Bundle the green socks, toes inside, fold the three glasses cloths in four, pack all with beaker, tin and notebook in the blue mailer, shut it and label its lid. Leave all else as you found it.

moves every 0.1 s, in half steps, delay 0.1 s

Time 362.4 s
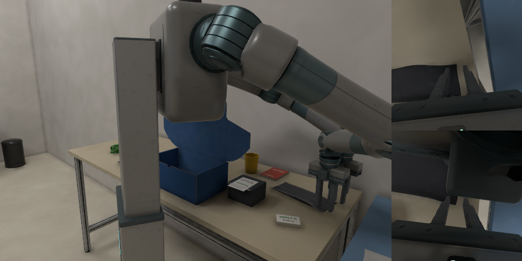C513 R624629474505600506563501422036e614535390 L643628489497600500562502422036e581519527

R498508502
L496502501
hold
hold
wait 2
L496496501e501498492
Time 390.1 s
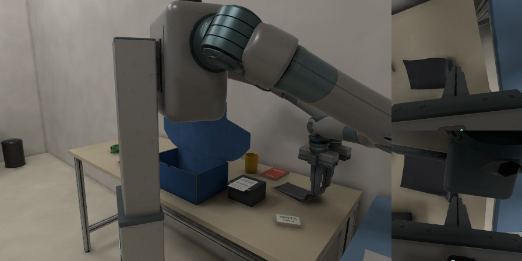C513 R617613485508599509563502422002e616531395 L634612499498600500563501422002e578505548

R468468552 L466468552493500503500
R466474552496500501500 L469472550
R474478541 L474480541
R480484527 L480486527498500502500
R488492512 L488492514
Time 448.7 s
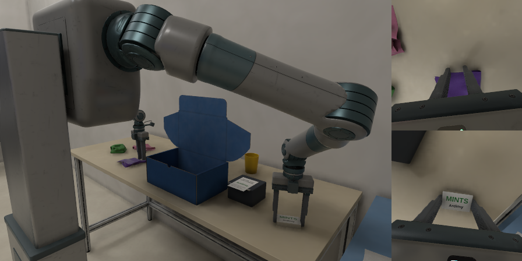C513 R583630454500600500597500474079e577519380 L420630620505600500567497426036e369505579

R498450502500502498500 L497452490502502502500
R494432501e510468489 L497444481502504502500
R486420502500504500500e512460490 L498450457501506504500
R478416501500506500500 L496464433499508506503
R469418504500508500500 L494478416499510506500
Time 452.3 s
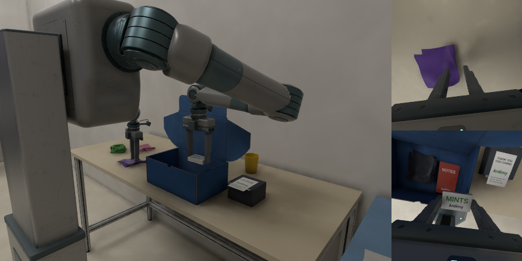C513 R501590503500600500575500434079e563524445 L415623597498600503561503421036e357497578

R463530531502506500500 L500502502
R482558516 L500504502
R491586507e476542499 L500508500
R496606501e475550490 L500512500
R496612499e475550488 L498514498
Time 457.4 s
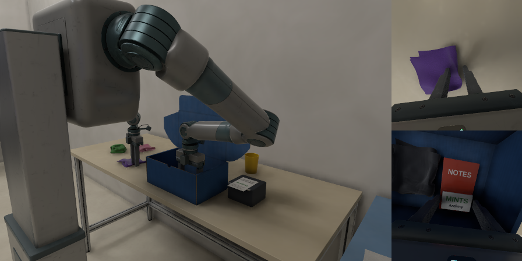C513 R496626508500600500573500432091e551543445 L415630598498600503561504421036e361501578

L498500500502500500496
L496500501
L496500501502500500496
L496502501
L496502501500500502496
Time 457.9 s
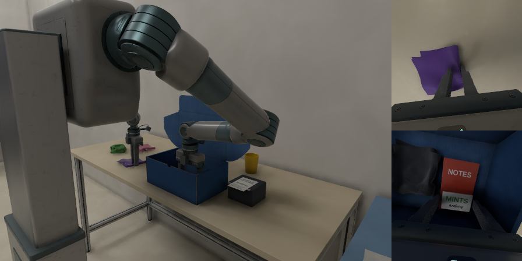C513 R496626508500600500573500432091e551543445 L415631598498600504561505421024e360501578

L496502501502500502500
L496502501502500502496
L496502501
L496502501502500500496
L494502501
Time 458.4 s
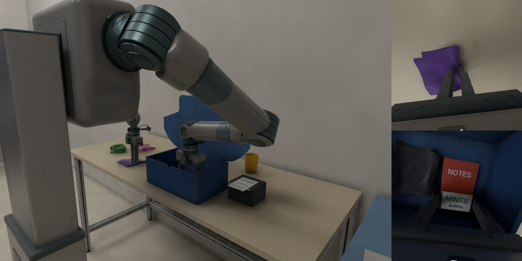C513 R496626508500600500573500432091e551543445 L414631599496600505561506421013e361501578

L494502501502500502497
L496502499
hold
hold
L498502498500500500497
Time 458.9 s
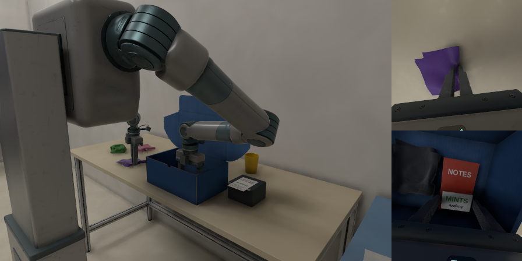C513 R496626508500600500573500432091e551543445 L414631600496600506561507421011e361501578

L496500499
L494500501
L493500503
L493500503
L496498501
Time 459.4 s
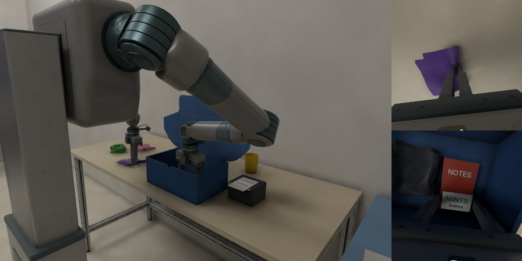C513 R496626508500600500573500432091e551543445 L413631601496600506560507421010e360501578

hold
hold
L498500498
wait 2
R500482498 L498494498
R498462498 L498486500
R498432498 L498474500500498500500
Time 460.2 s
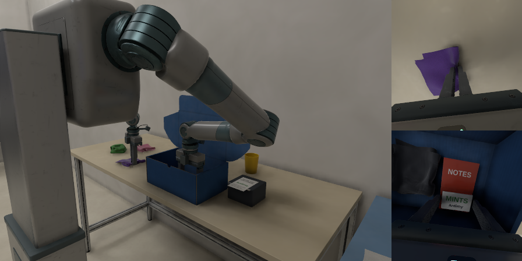C513 R496625508500600500573500432091e552542446 L412630601496600506561507421010e360501578

R498412498 L500462500498498498500
R501394496e523448520 L498452500496498497500
R503388494 L495444503496498497497
R509380493 L493434507496498497500
R516382488 L491428507495498495500
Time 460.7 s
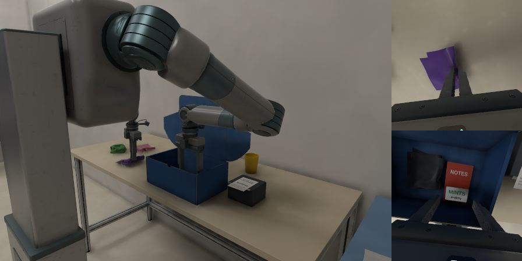C513 R496604508500600501573501432091e558531448 L412621602497600504562505421009e354495577

R521402483 L493430507495498495500
R528430476 L493438503494498497500
R540456463 L498450500
R554474449 L500458498498496500500
R570484433e550476422 L500466498
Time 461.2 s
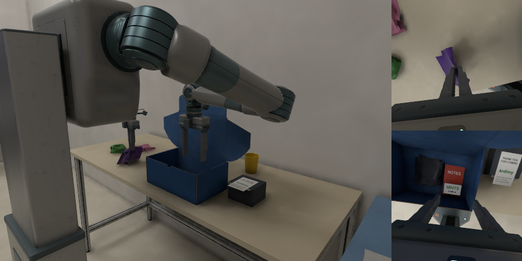C513 R502586503500600500573500432091e565523443 L411608604500600500563500422009e347491575

R580490421e552474406 L501470496
R589490414 L501472496502498500500
R593492412 L501474496
R593492416 L500476498500496500500
R592492422498500498500 L500478498500496500500
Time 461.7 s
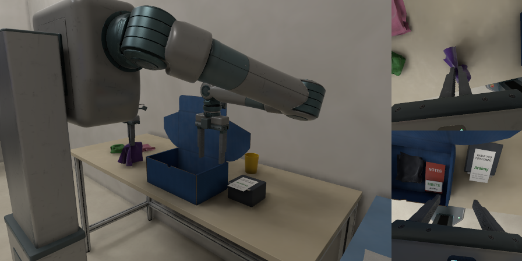C513 R521584486500600500573501432091e577517418 L411602603500600501565501424009e344489574

R591492432 L500478498500496500500e504488503
R591492440498500500503 L501480496500496500500
R596492449500500500500 L501480496500496500500
R599492456 L501482494500494500500
R603492460e509462424 L503482492500494500500
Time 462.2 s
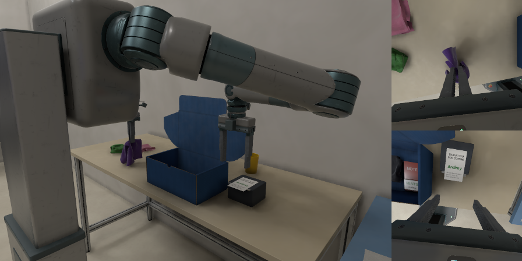C513 R542583472500600500573500432094e581511395 L411598603500600500567500426009e343487573

R604492465e505466434 L505482493
R602492468 L505484493500496500500
R591494469 L503484494500496500500
R572494474 L501488494500496500500
R549494481 L501490496
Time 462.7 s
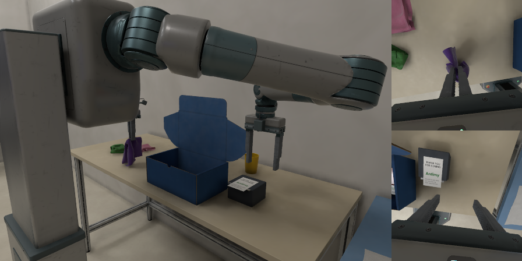C513 R564582465500600500573500432094e582504381 L412594602500600500570500428009e342486573

R526496490
hold
hold
hold
hold
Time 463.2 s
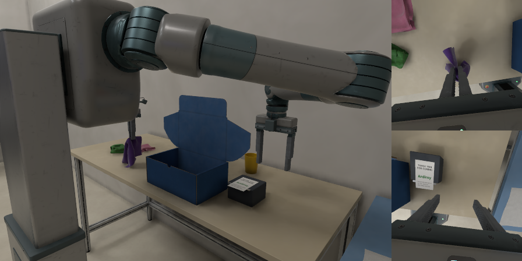C513 R569581464500600500573500432094e582504380 L412594602500600500570500429009e342486573

hold
hold
hold
R498500498
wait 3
L498486498
L498472498
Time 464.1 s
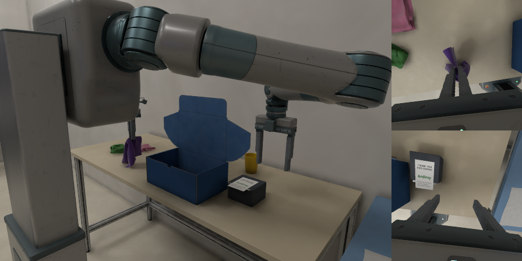C513 R569581464500600500573500432094e582504380 L412593602500600500570500429009e342486573

L498452500
L496438501
L495430503
L496428501500498500500
L496428501
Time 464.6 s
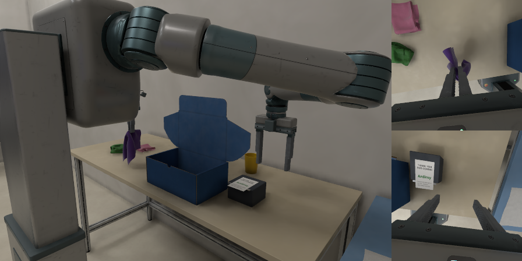C513 R569581463500600500573500432094e582504380 L411581603500600500571500429009e338483570

L496434501
L496448501
L498462500
L498478500
hold
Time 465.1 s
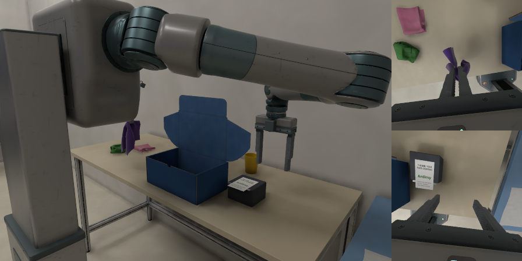C513 R569581463500600500573500432094e582504380 L411570603500600500571500429009e335481569

hold
hold
hold
hold
B505500500
B516499501
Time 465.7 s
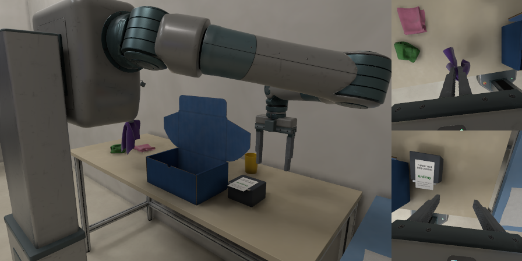C513 R569581464500600500573500432094e582504380 L411570603500600500571500429009e336481569

B529497503
L508502503500500502500 B539497504
L508502503 B545497503
B546496503
B542496504
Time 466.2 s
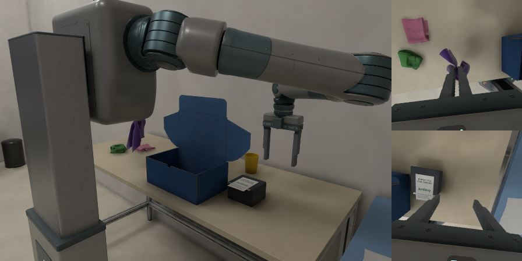C513 R583582478500600500574500433094e598504397 L423570617500600500572500430009e350481583

B534497503
B523499502
B510499501
hold
hold
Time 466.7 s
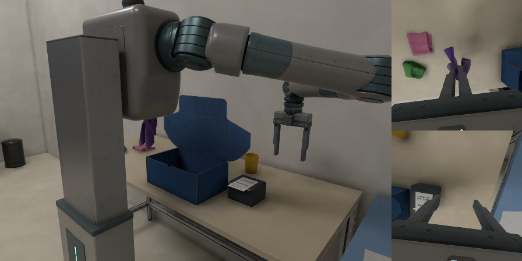C513 R592581489500600500574500433094e606504404 L431570625500600500572500431009e355481589

hold
hold
hold
hold
hold
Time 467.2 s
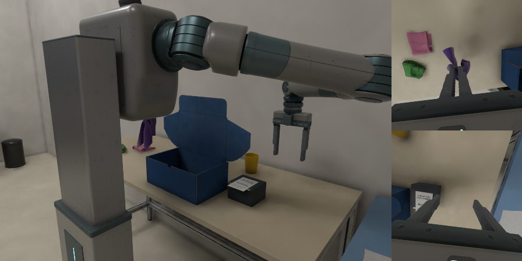C513 R592581488500600500574500433094e606504405 L431570625500600500572500431009e356481589

L497496495
Le506494503
hold
hold
L500498498
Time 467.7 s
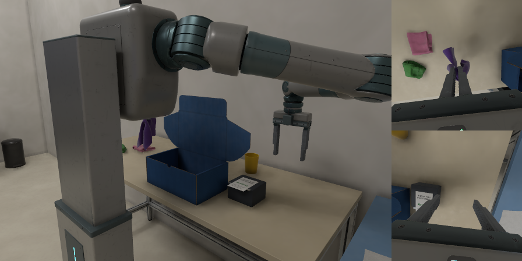C513 R591581488500600500574500433094e606504405 L431570625500600500572500431009e356480589

hold
hold
hold
hold
hold
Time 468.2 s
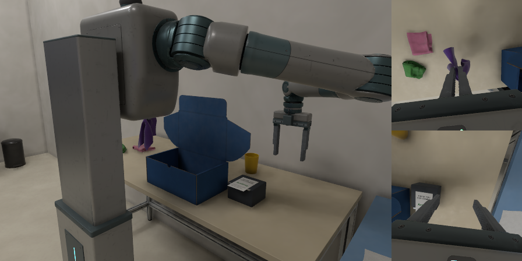C513 R591581488500600500574500433094e606504405 L431570625500600500572500431009e356480589

hold
hold
hold
hold
hold
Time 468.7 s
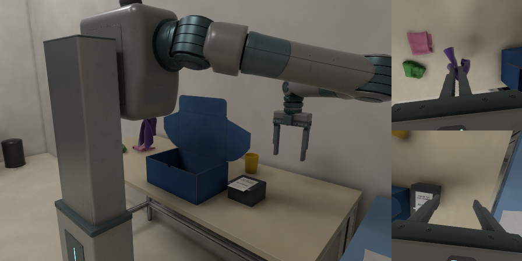C513 R591581488500600500574500433094e606504405 L431570625500600500572500431009e356480589

hold
hold
hold
hold
hold
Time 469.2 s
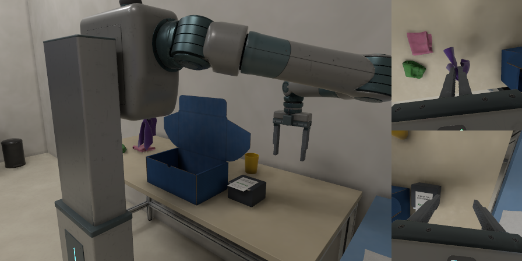C513 R591581488500600500574500433094e606504405 L431570625500600500572500431009e356480589

hold
hold
R506500517
R512500540
R526502572
R534506598
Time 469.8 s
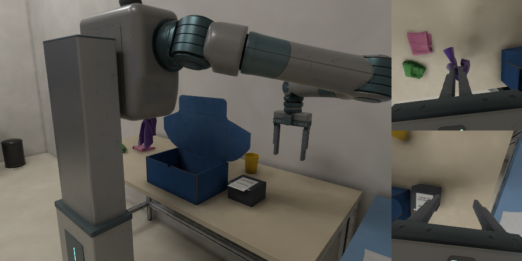C513 R593581493500600500575500433094e606505411 L431570625500600500572500431009e356480589

R536508612
R531508618
R518508614
R502510611502502498503e483506615
R486512613e475510616
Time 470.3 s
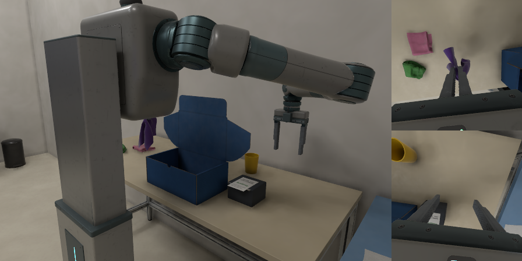C513 R599584518499600499574500433095e605508435 L431570625500600500572500431009e356480589

R473516615e468510621
R461520618
R455522619
R449524616502502498500
R446530611
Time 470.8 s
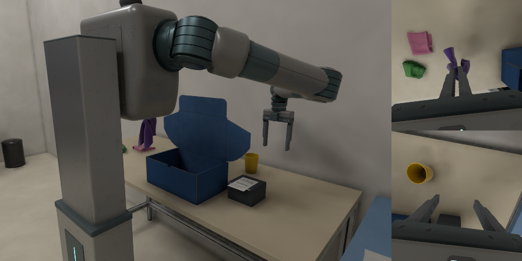C513 R592588544500600500574500433097e595511462 L431570625500600500572500431009e356480589

R445538601
R448546596
R451556584
R453560574
R464552555
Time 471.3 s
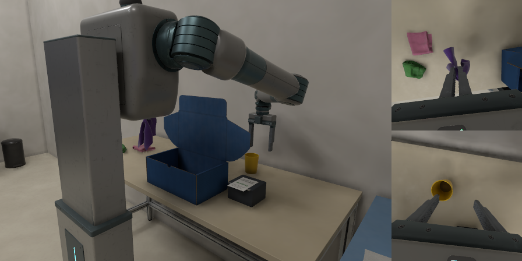C513 R580599567500600500573500432097e579517484 L431570625500600500572500431009e356480589

R474536539
R487520518
R493506505
hold
hold
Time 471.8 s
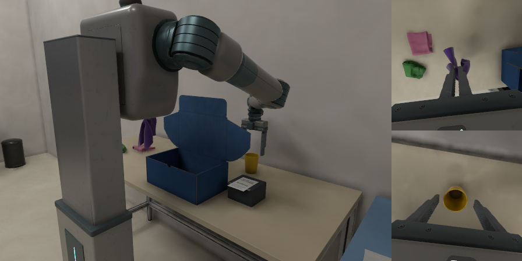C513 R576605574500600500573500432097e573520490 L431570625500600500572500431009e356480589

R500498498500500500500
hold
hold
hold
hold
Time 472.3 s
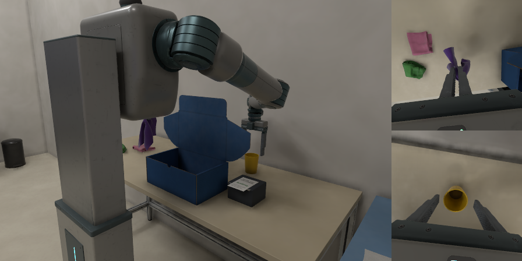C513 R576605574500600500573500432097e572520490 L431570625500600500572500431009e356480589

hold
hold
hold
hold
hold
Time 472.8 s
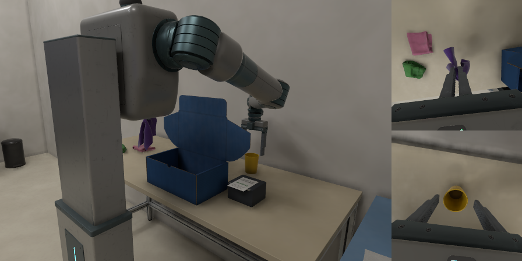C513 R576605574500600500573500432097e573520490 L431570625500600500572500431009e356480589

hold
hold
hold
hold
hold
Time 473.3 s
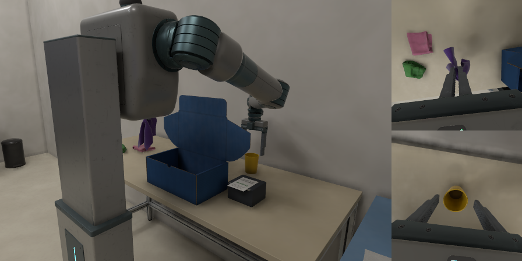C513 R576605574500600500573500432097e573520490 L431570625500600500572500431009e356480589

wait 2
R499506496e493496509
R499516496500500500497
R499530496
R497542495500500500497
R497546495
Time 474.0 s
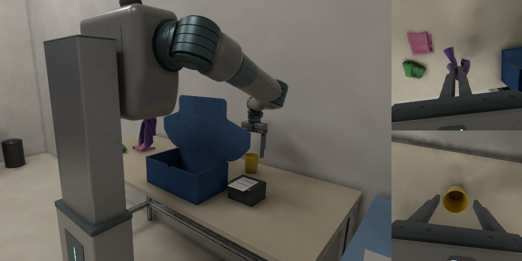C513 R576610574500600500573500432093e571521491 L431570625500600500572500431009e356480589

R497544493
R497536493
R497524495
R499512496
hold
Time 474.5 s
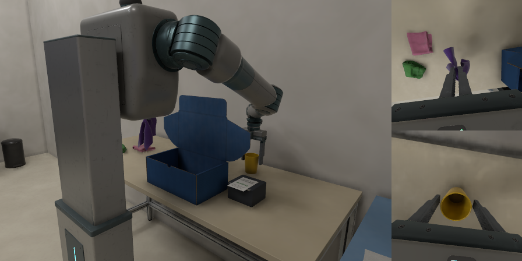C513 R575618574500600500573500432093e567525492 L431570625500600500572500431009e356480589

R501500496
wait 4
R501496496
hold
hold
R501496496500500500497
hold
hold
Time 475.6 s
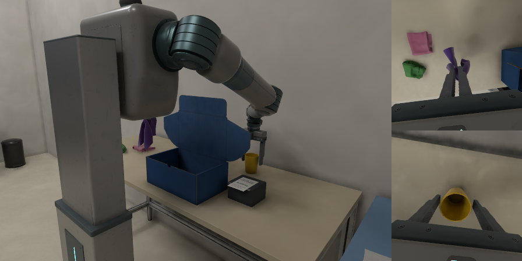C513 R575618574500600500573500432090e567525492 L431570625500600500572500431009e356480589

R499498496500500500497
hold
R499498496500500500497
hold
R501498496502500500497
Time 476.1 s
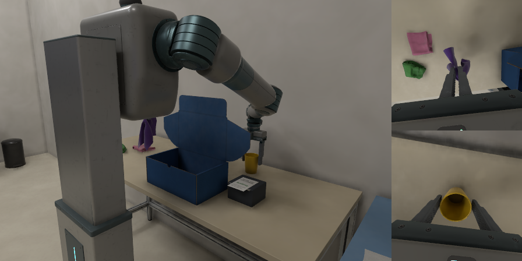C513 R575618573500600500573500432084e567525492 L431570625500600500572500431009e356480589

hold
R501496496500500500497
hold
R498496498500500500497
hold
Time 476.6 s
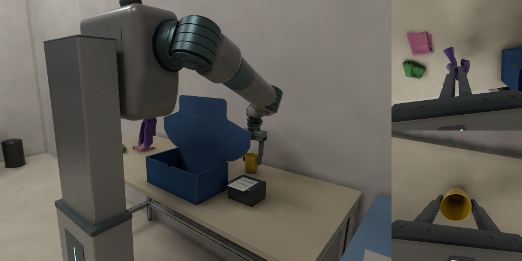C513 R575618574500600500573500432075e567525492 L431570625500600500572500431009e356480589

R499498496500500500497
hold
R501498496500500500497
R501498496
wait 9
R501480494
R501458492
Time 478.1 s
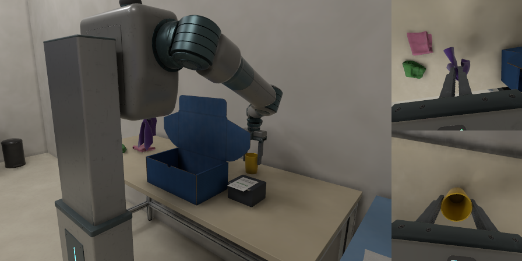C513 R575618573500600500573500432073e568525492 L431570625500600500572500431009e356480589

R504430488502500500500
R506412485
R516408470e553454467
R523412455
R536420434
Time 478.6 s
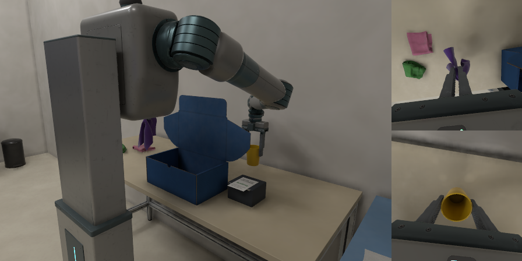C513 R577602570500600501573500432073e579517484 L431570625500600500572500431009e356480589

R544428417
R552434404
R551442398
R549450398e556476409
R545458399e549474412
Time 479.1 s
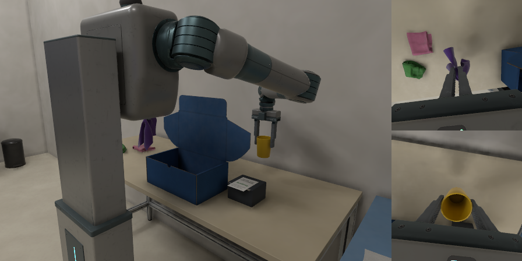C513 R588587552500600501573500432073e595511464 L431570625500600500572500431009e356480589

R543464399
R539468397
R536472392
R532474387
R527478387
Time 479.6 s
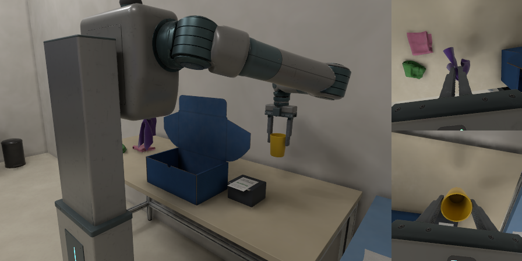C513 R597580529500600501573500432073e604506441 L431570625500600500572500431009e356480589

R523480386
R516482389
R510484390e510480402
R499486393
R491488392
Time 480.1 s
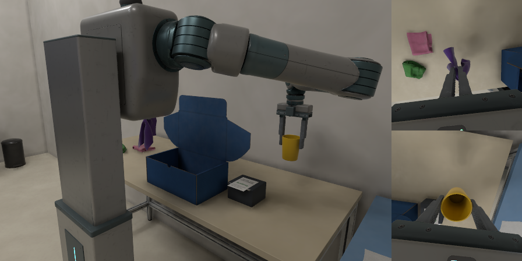C513 R601576505500600501573500432073e607503417 L431570625500600500572500431009e356480589

R482490388
R476492387
R473494391
R476494402
R481494422
